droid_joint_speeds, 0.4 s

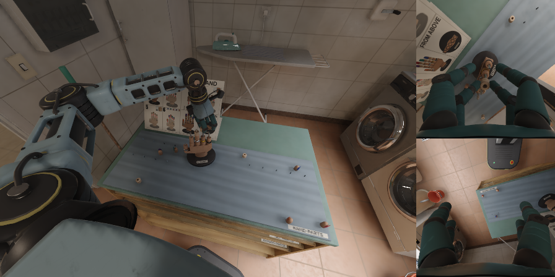R joints 0 133 35 114 -37 96 131, 333 -241 456, 0 0 -100, 0 100 0, 112, tips 19 -66 131, 19 66 131, -19 66 131, -19 -66 131. L joints 78 61 -75 106 -96 86 -80, 498 252 211, 15 -10 -98, -55 -83 0, 32, tips 19 24 131, 19 -24 131, -19 -16 134, -19 14 133. Torso joints 754. Base. Head 29 49. Camera 121 38 631, 58 31 -75, 48 -88 0

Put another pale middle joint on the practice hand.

[0.00, 0.00, 0.00, 0.00, 0.00, 0.00, 0.00, 0.00, 0.000, 0.000, 0.000, 0.000, 0.000, 0.000, 0.000, 0.000, 0.000, 0.000, 0.000, 0.000, -0.11, 0.00, -0.05, -0.01, -0.09, -0.13, 0.00, 0.71, 0.000, 0.000, 0.000, 0.000, 0.000, 0.000, 0.000, 0.000, 0.000, 0.000, 0.000, 0.000, 0.000, 0.000, 0.000, 0.000, 0.00, 0.00]
